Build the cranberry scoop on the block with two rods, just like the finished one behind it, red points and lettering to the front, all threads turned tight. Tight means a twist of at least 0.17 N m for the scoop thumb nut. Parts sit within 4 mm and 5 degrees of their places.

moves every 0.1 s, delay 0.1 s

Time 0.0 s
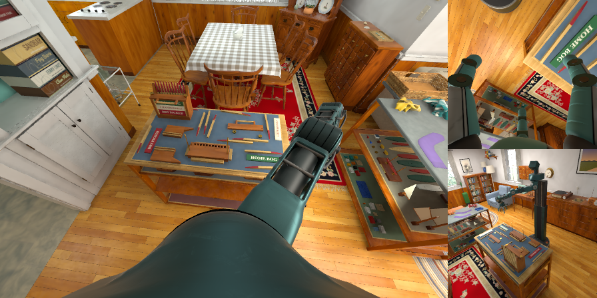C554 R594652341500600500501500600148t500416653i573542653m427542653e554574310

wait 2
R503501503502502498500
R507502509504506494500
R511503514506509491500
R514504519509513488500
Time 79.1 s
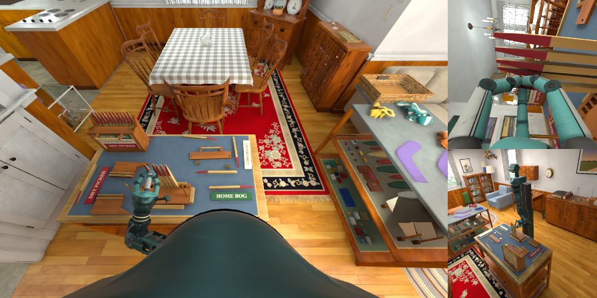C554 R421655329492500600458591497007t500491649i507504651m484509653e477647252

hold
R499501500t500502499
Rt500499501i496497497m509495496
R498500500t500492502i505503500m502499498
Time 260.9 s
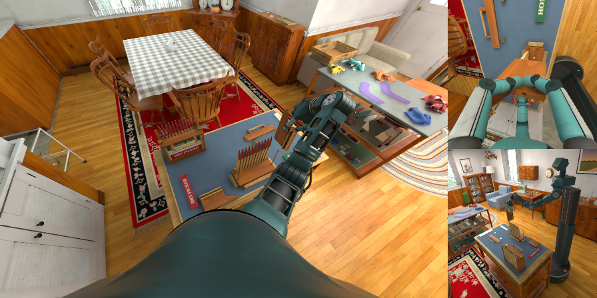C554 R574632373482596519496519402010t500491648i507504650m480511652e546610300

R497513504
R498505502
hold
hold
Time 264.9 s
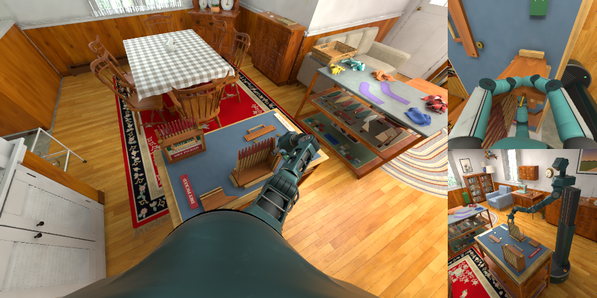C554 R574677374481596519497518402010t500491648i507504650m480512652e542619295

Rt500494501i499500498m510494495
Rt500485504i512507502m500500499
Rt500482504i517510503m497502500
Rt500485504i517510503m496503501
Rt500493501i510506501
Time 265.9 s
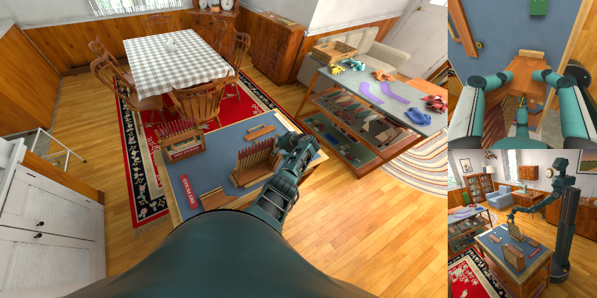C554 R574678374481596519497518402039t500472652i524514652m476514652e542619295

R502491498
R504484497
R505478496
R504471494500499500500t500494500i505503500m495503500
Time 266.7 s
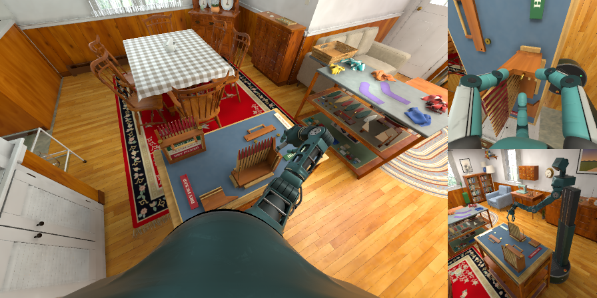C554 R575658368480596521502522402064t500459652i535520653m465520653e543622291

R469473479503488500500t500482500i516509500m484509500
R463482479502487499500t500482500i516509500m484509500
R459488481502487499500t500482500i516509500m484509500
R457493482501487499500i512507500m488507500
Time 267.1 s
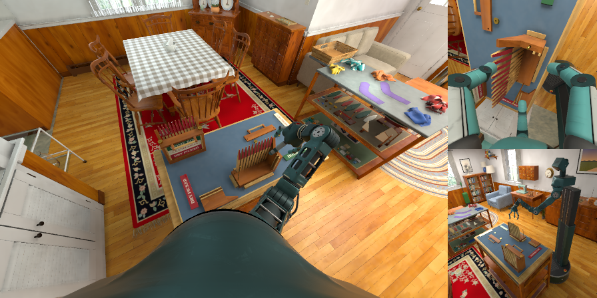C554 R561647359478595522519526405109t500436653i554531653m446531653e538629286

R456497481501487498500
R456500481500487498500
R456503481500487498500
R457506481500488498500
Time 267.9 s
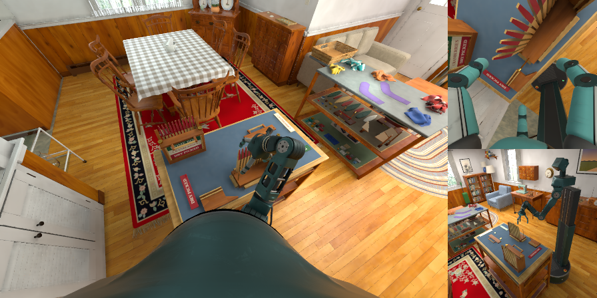C554 R525651342480597514553523419129t500427653i563536653m437537653e518642276

R467527482498491496500
R469530483497491496500
R471532484497491496500
R472534485497492495500
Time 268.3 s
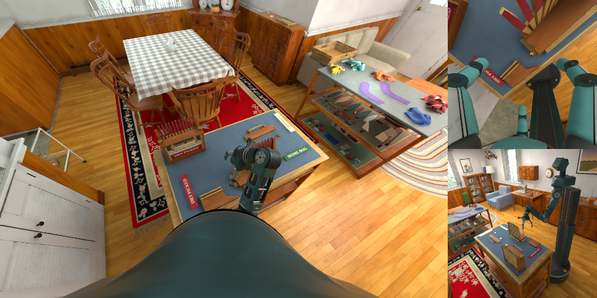C554 R511663334485598508565516426129t500427653i563536653m437537653e509647266

R474535486498492495500
R474536486498492495500
R475537486498492495500
R476537486498493495500
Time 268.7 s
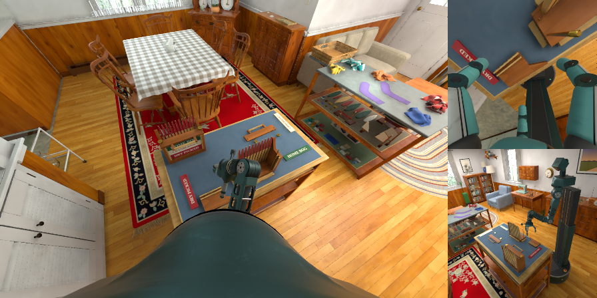C554 R499678328492600503575508434129t500427653i563536653m437537653e503650255

R476537486499493495500
R479536488499493496500
R485533491500495497500
R491528494500497498500
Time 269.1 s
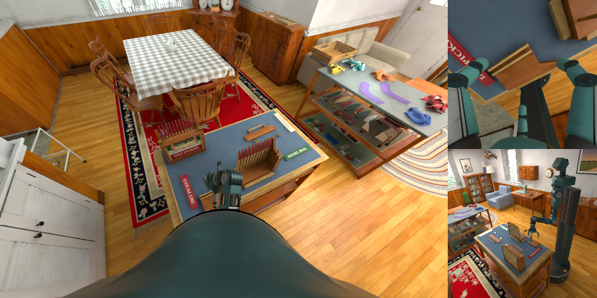C554 R490694323499600500582501442129t500427653i563536653m437537653e500650247

R496522497
R499516499
R499511499
R500506500
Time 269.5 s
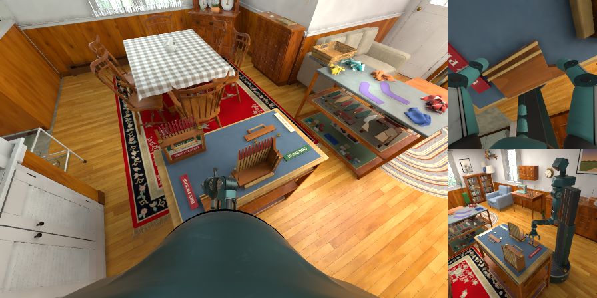C554 R488703321500600500583500444129t500427653i563536653m437537653e500650245

R500502500
hold
hold
R500507500
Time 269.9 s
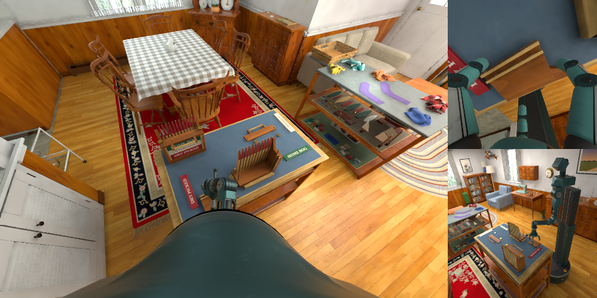C554 R488704321500600500583500444129t500427653i563536653m437537653e500650245

R500515500500499500500
R500518500
R501516500
R501510500
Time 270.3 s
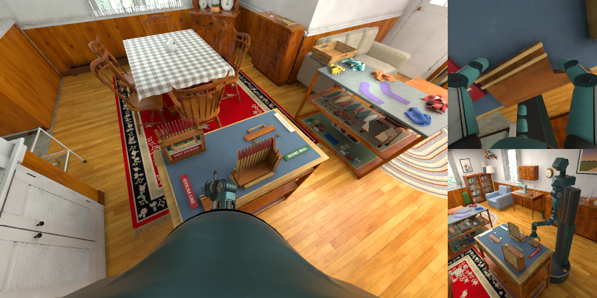C554 R488711321500600500583500445129t500427653i563536653m437537653e500650245

hold
hold
Rt500505500i499499500m501499500
Rt500507500i497498500m503498500
hold
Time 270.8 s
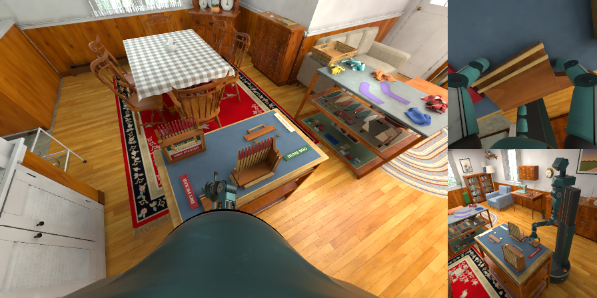C554 R489712321500600500583500445125t500431653i562536653m438536653e500650245

Rt500502500i497498500m503498500
Ri497498500m503498500
Ri497498500m503498500
Rt500501500i497498500m503498500
Rt500503500i497498500m503498500
Ri497498500m503498500
Rt500503500i497498500m504498500
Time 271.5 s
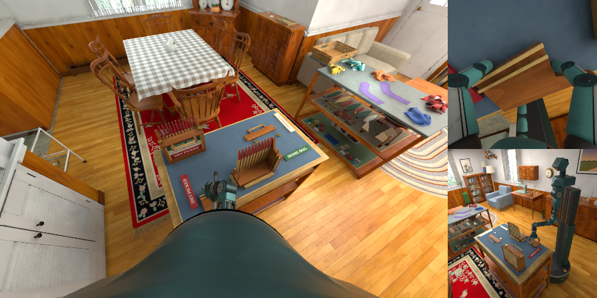C554 R489712321500600500583500445111t500436653i555532653m445532653e500650245

Rt500503500i497498500m504498500
Rt500498500i501500500m500500499
Rt500505500i492496500m508496500
Rt500512500i484491500m516491500
Rt500517500i478487499m522487499
Ri481489499
Rt500516500
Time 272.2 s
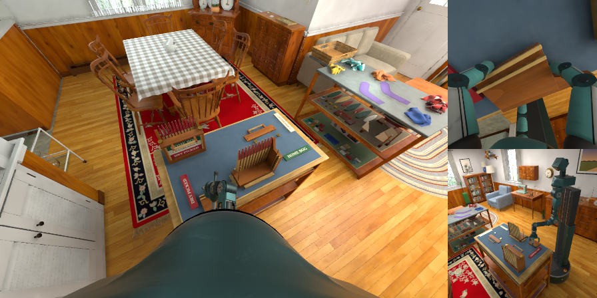C554 R489712321500600500583500445105t500437653i550529653m447530652e500650245

R499500500i485491499m520488499
Rt500516500m520487499
R500498500m520487499
R500491501m520487499
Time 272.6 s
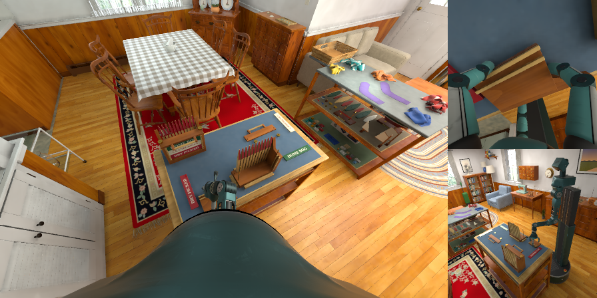C554 R488712321500600500583500445104t500437653i549528653m447530652e500650245

R499482503502498500500m520487499
R497477507506493498500m520486499
R495477511511487496500m519486499
R494480516517482494500i486491499m519486499
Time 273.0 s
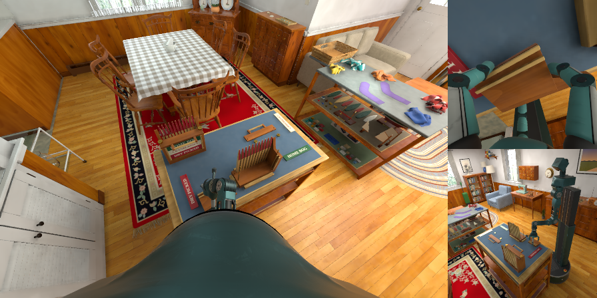C554 R487703324503599510589502454104t500437653i549528653m447530653e500650245

R493484519520479494500m519486499
R493486520522478493500i486491499m519485499
R494486519523479493500i486491499m519485499
R496487518524481493500i486491499m519485499
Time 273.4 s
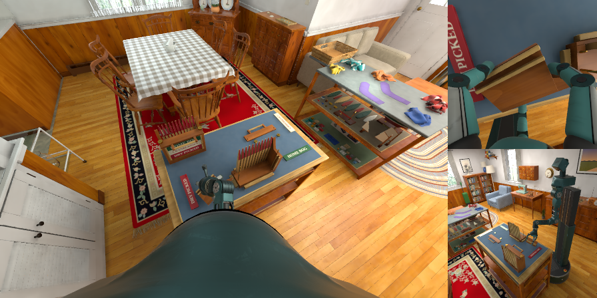C554 R485696333504591542599502485104t500437653i549528653m447530653e500650241

R496488517525482493500i486491499m519485499
R496489516526483492500i486491499m518484499
R496490515526484492500i486491499m518484499
R496491514526485491500i486491499m518484499
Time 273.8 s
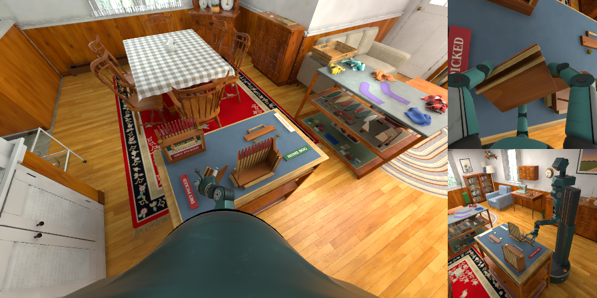C554 R483691342499568573599492509104t500437653i549528653m447530653e500650235

R496491514527486491500t499516500i486491499m518483499
R495491513527487491500t499516500i487491499m518483499
R494491512527488490500t499516500i487492499m518483499
R494491511526490490500t499516500m518483499
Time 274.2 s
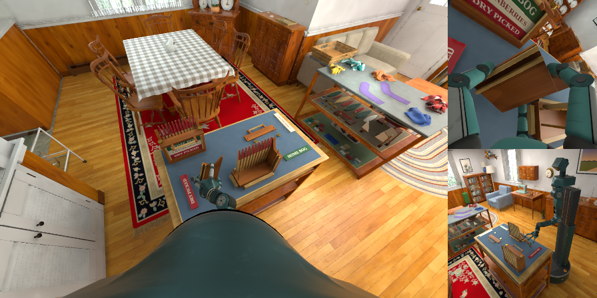C554 R480687348490535593594472521103t500437653i548528653m447530653e500649233

R494491510525491490500t499517500i488492499m518482499
R493494509523492490500t499517500i488492499m518482499
R494499508520494491500t499517499i488492499m518482498
R496510505513496494500t499517499i489492499m518482498
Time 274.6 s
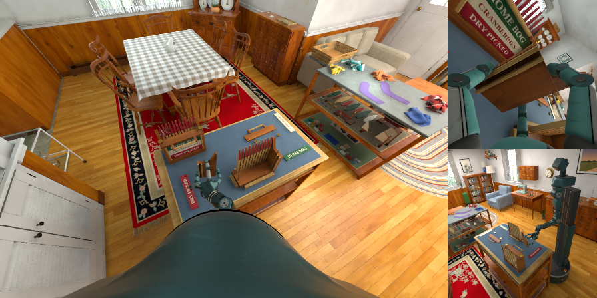C554 R477684352482504598586453518103t500437653i548528653m447530653e500650237

R498519502506498497500t499517499i489493499m518481498
R499519500i489493499m518481498
R499513499t499517500i489493499m518481498
R500506499t499517500i490493499m518481498
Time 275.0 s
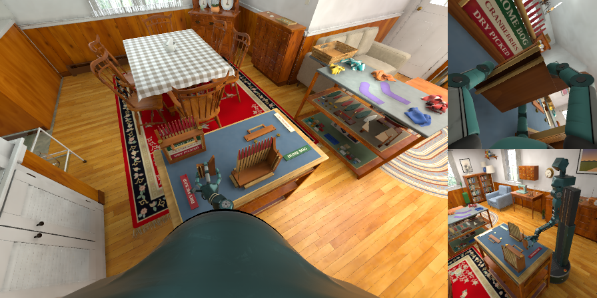C554 R477691352480499598585450517103t500438652i548528653m447530652e500650241

R500502500t499517500i490493499m518481498
Rt499517499i490493499m518480498
Rt499517499i490493499m518480498
R500499500t499517500i491494500m518480498
Rt499517500i491494500m518480498
R500500500t499517500i491494500m518480498
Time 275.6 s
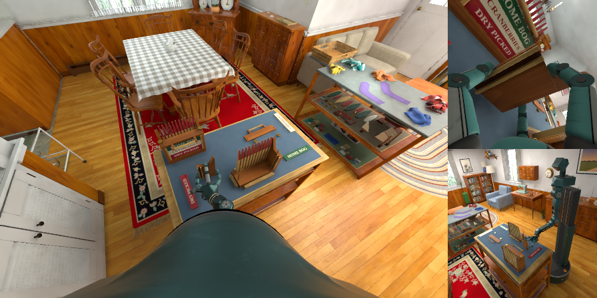C554 R477691353480500598585450517103t500438652i549528653m447530652e500650241

R499504499t499517500m518480498
R499508499t499517500i491494500m518479498
R500510500t499517500i492494500m518479498
R500510500t499517500i492494500m518479498
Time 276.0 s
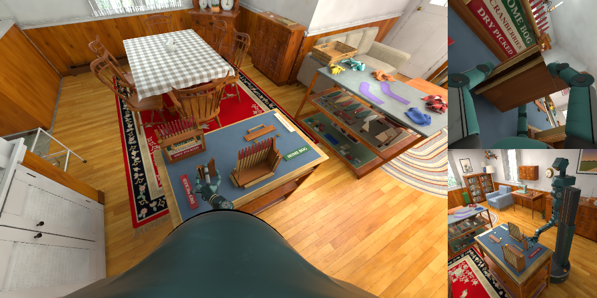C554 R476694352480500598585450517103t500438652i549528653m447530652e500650243

R500506500t499517500i492494499m517479498
Rt499517500i492494499m517479498
Rt499517500i492494500m518479498
Rt499517500i492494500m517479498
Rt499513500i494496500m514485499
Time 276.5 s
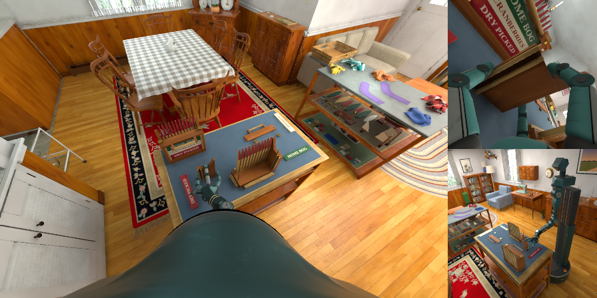C554 R476696352480500598585450517105t500437652i549528653m447531652e500650244

Rt500504500i498499500m505495500
Rt500499500i501500500m499500500
Rt500499500i501501500m499501500
Rt500499500i502501500m499501500
Rt500498500i502501500m498501500
Rt500495500i507504500m496503500
Rt500491500i511506500m491505500
Rt500494500m494504500
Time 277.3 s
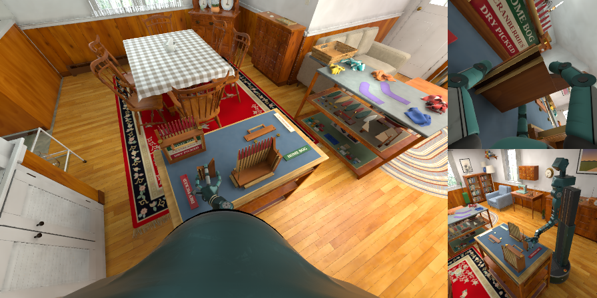C554 R476696352480500598585450517119t500430652i556532653m441534653e500650244

Rt500498500i506503499m497502500
Rt500501500
hold
R500500499
R502498491
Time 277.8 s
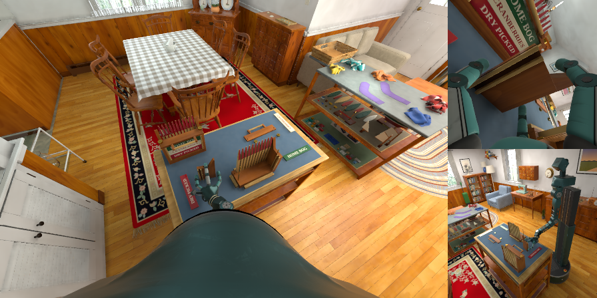C554 R476696352480500598585450517127t500428652i562536652m438536653e500650244

R502496481501499499500t500504500i497499500m502499500
R497494473503494496500t500509500i493496500m507496500
R490492468504488492500t500512500i489494500m510494500
R481492470506481488500t500509500i489494500m510494500
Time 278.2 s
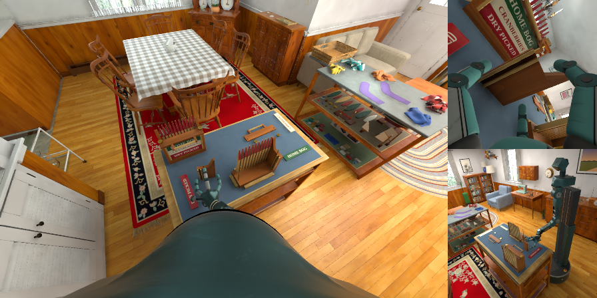C554 R475693342471498596579444523112t500437652i555532652m444533652e499650235

R475493474508476485500t500506500i489494500m510494500
R473493477509474484500t500504500i489494500m510494500
R473493478509474483500t500504500i489494500m510494500
R473493481509474482500t500506500i490494500m510494500
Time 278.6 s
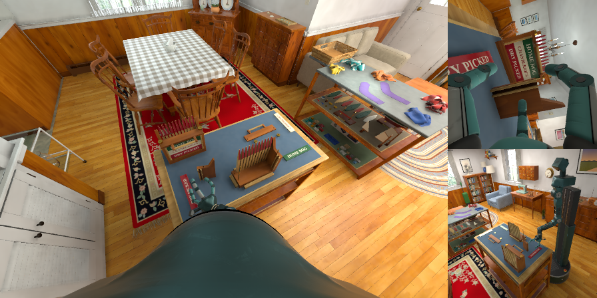C554 R462690330438498578552424539088t500443652i542524652m456526652e498649233

R474493485509475481500t500508500i490494500m510494500
R476494493509476480500t500509500i490494500m510494500
R478496501509477480500t500512500i490494500m510494500
R480496508509477479500t500512500i491495500m511494500
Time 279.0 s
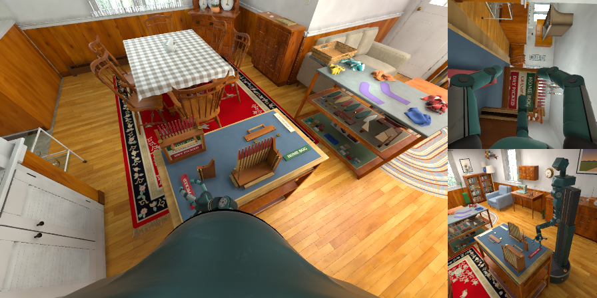C554 R451688326415511552512409539063t500454653i531518652m467519653e500650239

R481497513509478478500t500512500i496498500m505497500
R481497516509479477500t500512500i497498500m505497500
R482497517509479477500t500503499i495497498m505497498
R483495518509480477500t500509497i485491494m516491494
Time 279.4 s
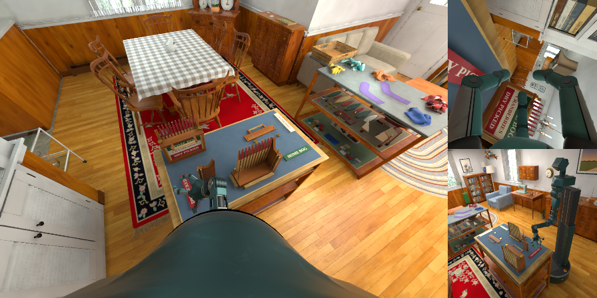C554 R443688331410536526469408523043t500468652i525514652m475514652e499650255

R483495519509480476500t500503500i500500501m500500501
R483494519508481475500t500507499i495497499m505497499
R485493519508481475500t500499502i507504503m493504503
R487492519508481475500t500499501
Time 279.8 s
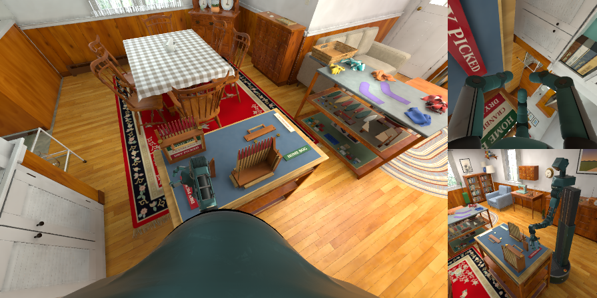C554 R436686339424565507435424498031t500473651i519511651m481511651e490645272

R490491518507482474500
R496490518507483474500
R501489518506483474500
R508489518505484473500
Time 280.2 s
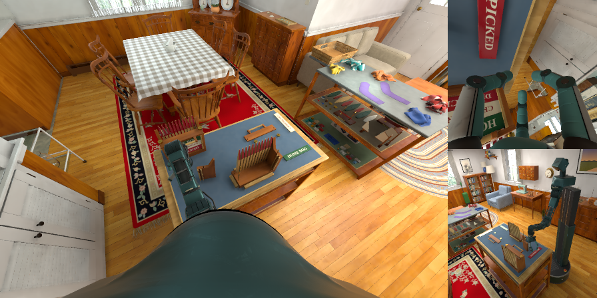C554 R435683346454589498415455471040t500472652i524514652m476514653e478636285

R515488517505484472500
R522489514504485471500
R527489512503486471500
R532489509502487471500
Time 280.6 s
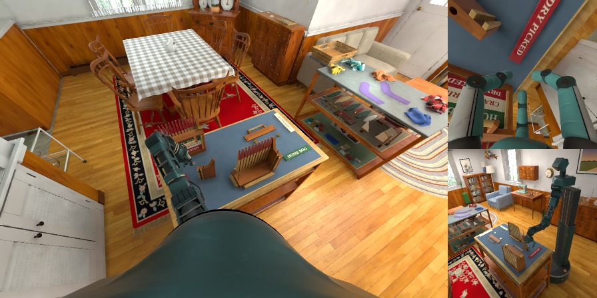C554 R445678353495600497414494449040t500472652i524514652m476514653e469629291

R535489507501488470500
R537490505501489470500
R537493503500490472500
R532505502500493480500
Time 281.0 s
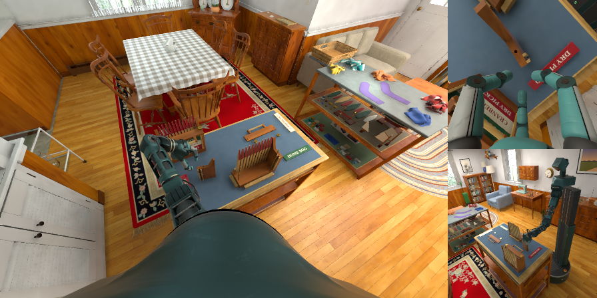C554 R462674355538593501429529436040t500472652i524514652m476514653e467629290

R525515501500496488500
R516516500
R509512500
R503506500
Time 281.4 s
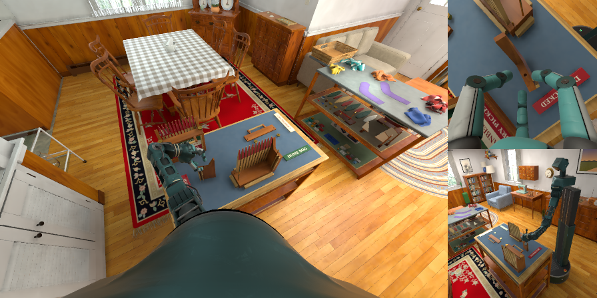C554 R470679355547588502435537433040t500472652i524514652m476514653e469631289

R500502500
hold
R500500500
hold
hold
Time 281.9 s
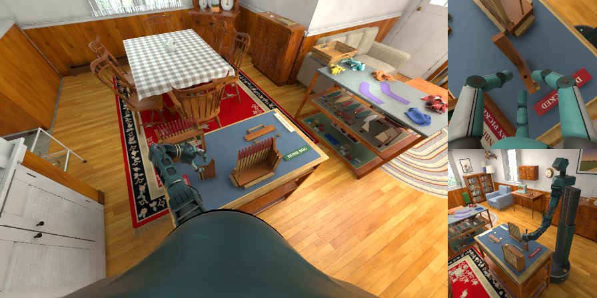C554 R470680356547588502435536433040t500472652i524514652m476514653e469631289

hold
R503504500500499499500
R505509499
R506512499
R507512500
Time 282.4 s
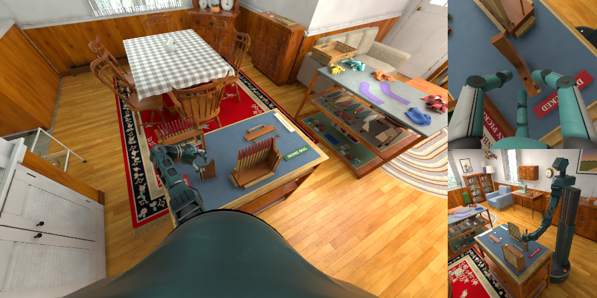C554 R471682355548588503436537433040t500472652i524514652m476514653e470632288

R507512500
R506511500
R503506500
R501502500
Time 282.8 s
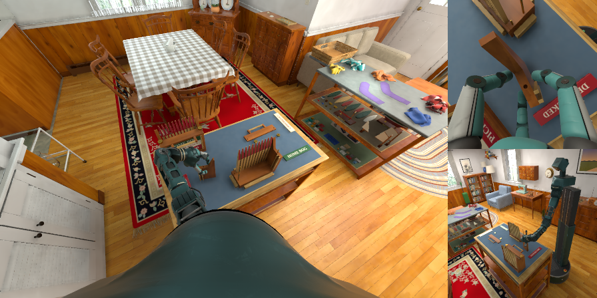C554 R474687355548588502436537433040t500472652i524514652m476514653e471632288

hold
Rt500505500i496498500m505497500
hold
Rt500505500i496497500m505497500
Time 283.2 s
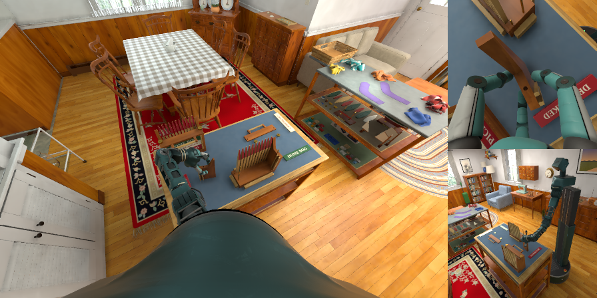C554 R474687355548588503436537433033t500475652i522513653m479512653e471633288

Rt500505500i496497500m505497500
Rt500505500i496497500m505497500
Rt500505500i496497500m505497500
Rt500505500i499500500m505497500
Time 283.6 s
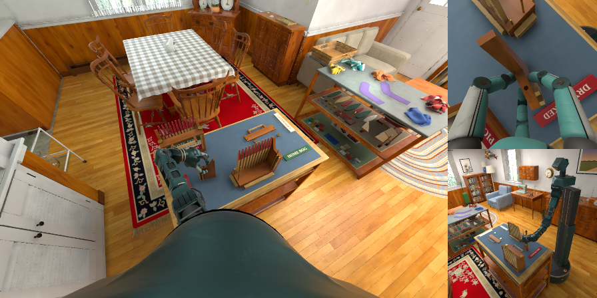C554 R474687355548588503436537433023t500481652i518511653m483510653e471633288

Rt500505500m506496499
Rt500499500m507496499
Rt500502499i494496498m505497498
Rt500508496i486492494m511494493
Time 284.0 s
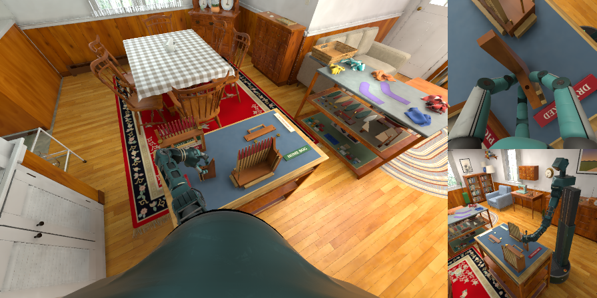C554 R474687355548588503436537433019t500483652i520511653m488507653e471632288

Rt500514493i480488489m517490488
Rt500514493i478487488m518490488
hold
Rt500508496
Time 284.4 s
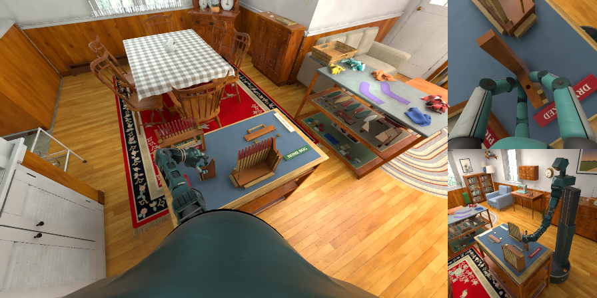C554 R474687355548588503436537433010t500492649i520511654m492504650e471632288

hold
Ri477487487
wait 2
R500490500501500501500
R501481501501501502500
R503479503504506505500
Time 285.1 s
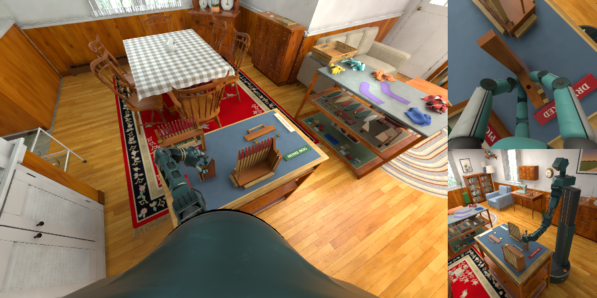C554 R474683356547588503435537433010t500492649i520511654m492504650e472633287

R505483505507510508500
R506488506509512511500
R507494506509513512500
R507497506509513511500
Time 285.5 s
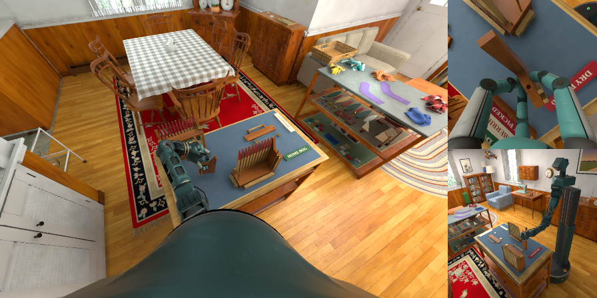C554 R476678358533594508420533450010t500492649i520511654m493504650e475634288

R506497506509513511500
R506497506509514512500
R506497506508514512500
R507498506508513512500
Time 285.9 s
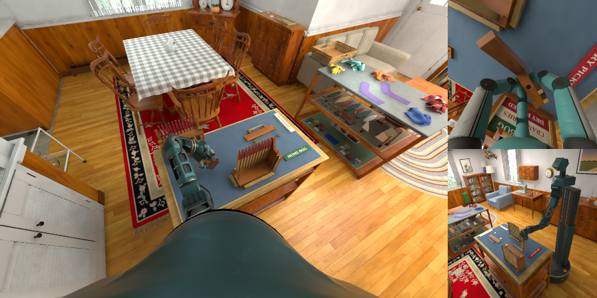C554 R478678361519597515407522472010t500492649i520511654m493504650e479635289

R507498505509513512500
R507497504509513511500
R507497504508513511500
R506497504508513512500
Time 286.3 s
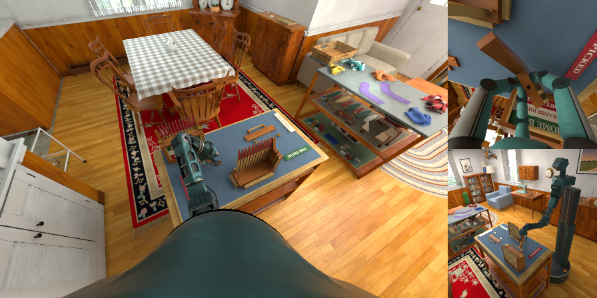C554 R481677363506597525401508493010t500492649i520511654m493504650e483637288

R507497504508514513500
R507496504508514512500
R507496504508513512500
R507496503508513512500
